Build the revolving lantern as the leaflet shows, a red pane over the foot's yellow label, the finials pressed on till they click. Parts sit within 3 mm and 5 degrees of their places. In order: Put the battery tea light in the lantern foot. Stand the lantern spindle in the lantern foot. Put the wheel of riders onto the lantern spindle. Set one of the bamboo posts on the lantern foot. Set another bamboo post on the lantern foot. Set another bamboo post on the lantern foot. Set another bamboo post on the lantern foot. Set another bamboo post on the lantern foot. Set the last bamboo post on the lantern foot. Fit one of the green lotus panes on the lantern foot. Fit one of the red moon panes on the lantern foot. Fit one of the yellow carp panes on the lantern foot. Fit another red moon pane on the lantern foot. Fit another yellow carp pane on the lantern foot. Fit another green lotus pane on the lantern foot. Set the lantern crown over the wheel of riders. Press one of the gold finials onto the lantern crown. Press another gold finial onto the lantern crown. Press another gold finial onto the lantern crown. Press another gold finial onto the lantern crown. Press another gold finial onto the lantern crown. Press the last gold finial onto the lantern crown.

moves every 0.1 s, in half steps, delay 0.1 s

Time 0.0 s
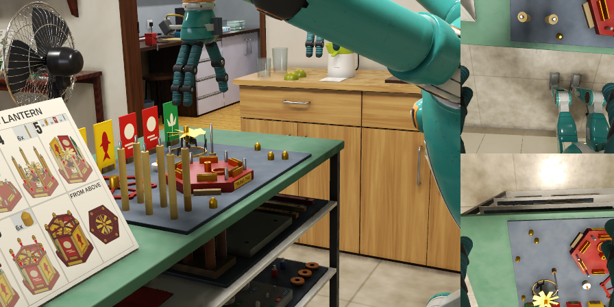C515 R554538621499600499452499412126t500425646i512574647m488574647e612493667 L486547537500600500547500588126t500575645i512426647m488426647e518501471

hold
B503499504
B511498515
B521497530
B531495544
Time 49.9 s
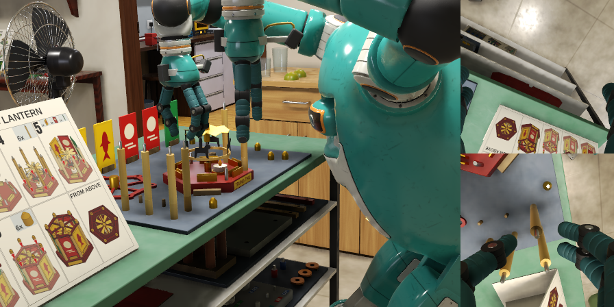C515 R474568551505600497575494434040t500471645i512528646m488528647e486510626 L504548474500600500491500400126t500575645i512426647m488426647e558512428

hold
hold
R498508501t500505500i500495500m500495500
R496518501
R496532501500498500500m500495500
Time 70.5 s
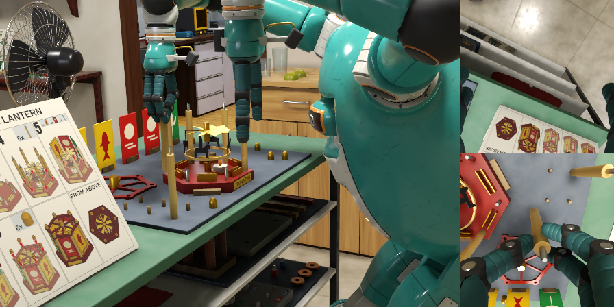C515 R466563568497600494461494408003t500489644i512512646m488505646e491502641 L504548474500600500491500400126t500575645i512426647m488426647e558513428

R587494546e531484561
R582500542498500499500e529488550
R573508535
R554512524
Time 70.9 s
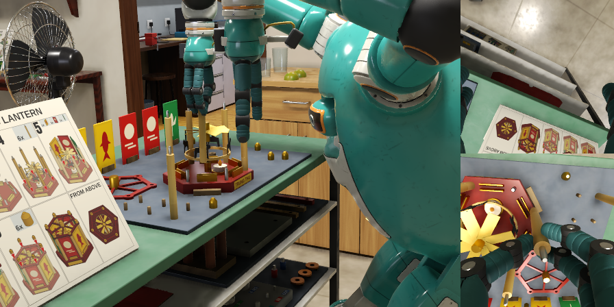C515 R485562577497600493461493408003t500489644i512512646m488505646e498499654 L504548474500600500491500400126t500575645i512426647m488426647e558513428

R535512514
R521510508t500506498m500499500
R511506505t500505498i500493498
hold
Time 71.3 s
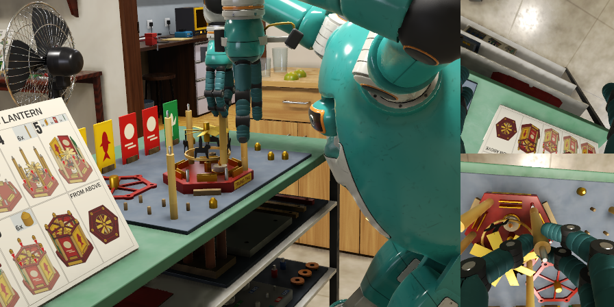C515 R494565581497600493461492408003t500489644i512512646m488506646e500499659 L504548474500600500491500400126t500575645i512426647m488426647e558513428

Rm500499500
hold
hold
R501502496
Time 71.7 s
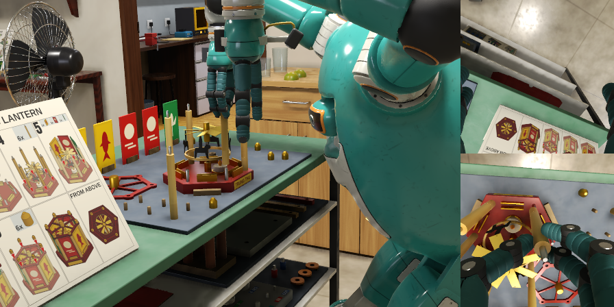C515 R494565581497600493461493408003t500489645i512512647m488506646e501499659 L504548474500600500491500400126t500575645i512426647m488426647e558513428

R502506494
R501510496
R500514500
R499520502
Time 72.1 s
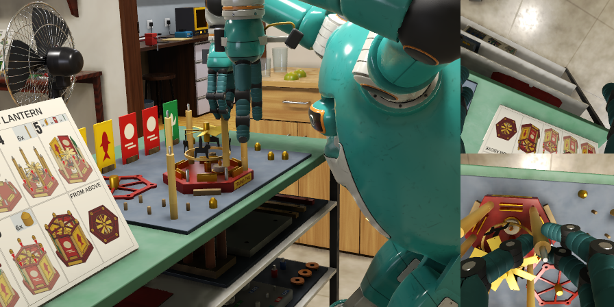C515 R494566580498600493461493408003t500489645i512512647m488506646e500499658 L504548474500600500491500400126t500575645i512426647m488426647e558513428

R499524502
R501524502
R499524502
R499520502
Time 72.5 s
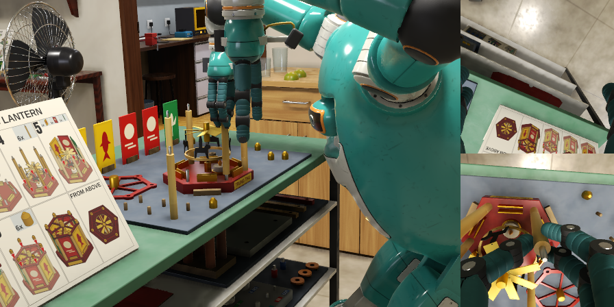C515 R494571581498600493461493408003t500489645i512512647m488506646e499502659 L504548474500600500491500400126t500575645i512426647m488426647e558513428

R500512500
R500506500
hold
hold
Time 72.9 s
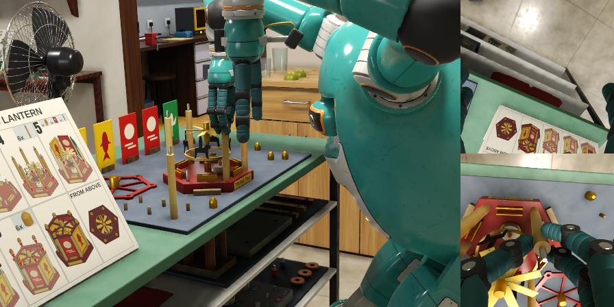C515 R494574581498600493461493408003t500489645i512512647m488506646e498503658 L504548474500600500491500400126t500575645i512426647m488426647e558513428

Rt500504499i500494498
R500498500t500501500i500498500m500499500
Rt500499500i500501500m500501500
R500496500t500498500i500502500m500503500
R500494500t500497500i500503500m500504500
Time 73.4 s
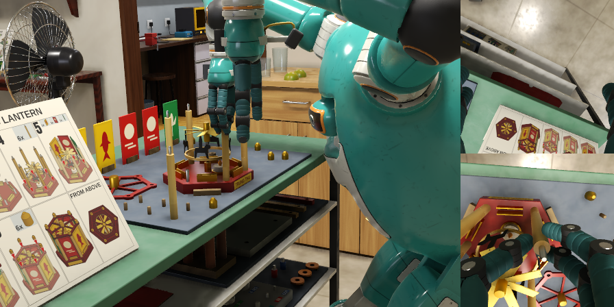C515 R494574581498600493461493408005t500488645i512513647m488506646e498503658 L504548474500600500491500400126t500575645i512426647m488426647e558513428

R500492500t500496500i500504500m500505500
R500486500t500488500i500512499m500518500
R500476500t500486500i500513499m500519500e508484500
R500462500i500510500e512478501
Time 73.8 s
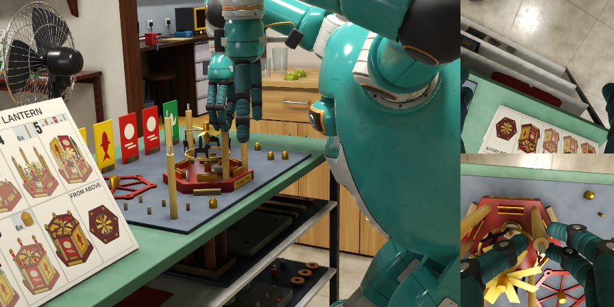C515 R494571581498600493461493408021t500480645i512520647m488516646e498502659 L504548474500600500491500400126t500575645i512426647m488426647e558513428

R499452498e513476499
R492450491500498500500
R485454481501496498500t500499500i500501500
R470460460501494498500
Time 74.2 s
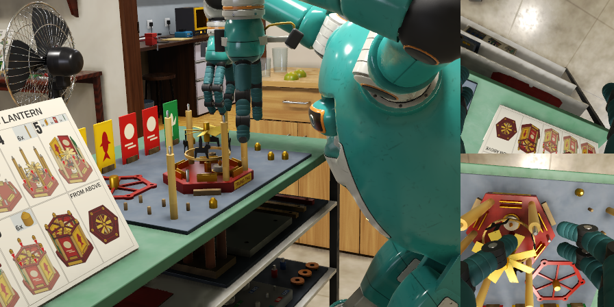C515 R493561580498600493462493408039t500472645i512527647m488528646e501498658 L504548474500600500491500400126t500575645i512426647m488426647e558513428

R457468440502494501500
R452480428502494501500
R452494422500494500500e472498415
R450510419500494500500
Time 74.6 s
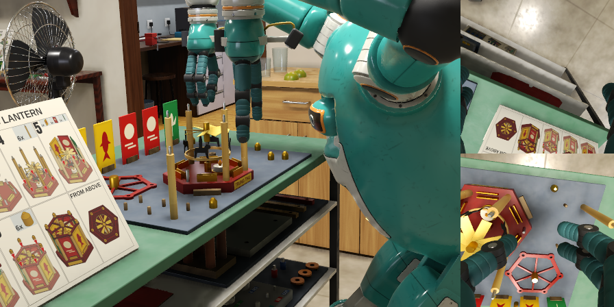C515 R484555566499600494467494406040t500471645i512528647m488528646e496496646 L504548474500600500491500400126t500575645i512426647m488426647e558512428

R452520422499492502500
R453532424499492502500
R458538430501494502500
R469542441500494500500
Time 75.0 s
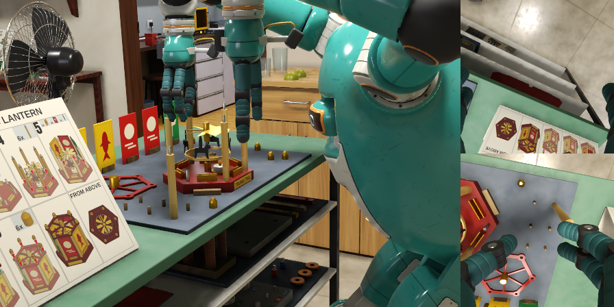C515 R473560549499600495472495404040t500471645i512528647m488528646e490500627 L504548474500600500491500400126t500575645i512426647m488426647e558513428

R477540456e492520454
R485532473499498502500e497512468
R492518483499498502500
R498510493
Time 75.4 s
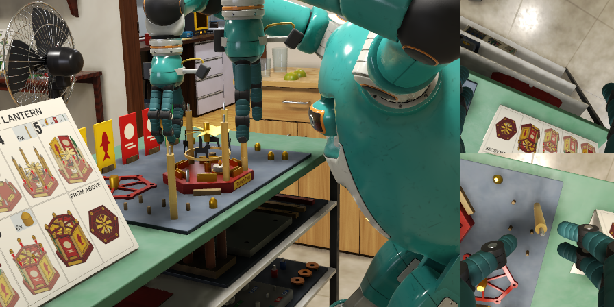C515 R469568541499600495474495403040t500471645i512528647m488528646e488504616 L504548474500600500491500400126t500575645i512426647m488426647e558513428

hold
hold
R500500500
R500502500t500504500i500496500m500496500
R498508499t500505500i500495500
